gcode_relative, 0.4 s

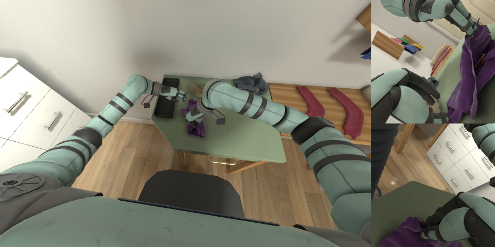R 393 8 841, 3 -19 -98, -15 97 -19, 0, tips 13 33 106, 19 42 106, 4 39 106. L 526 99 836, 20 -44 -88, -4 89 -45, 24, tips 13 -21 104, 18 -58 105, 3 -57 105. Base. Camera 138 10 1332, 46 8 -88, 13 -99 -2

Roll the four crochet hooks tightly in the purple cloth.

T1 G91 G1 X-2.0 Y-20.1 Z13.3 A5.5 B0.9 C-0.9 S0.0
T2 G91 G1 X-9.3 Y4.8 Z-4.9 A0.8 B1.0 C2.9 S23.6
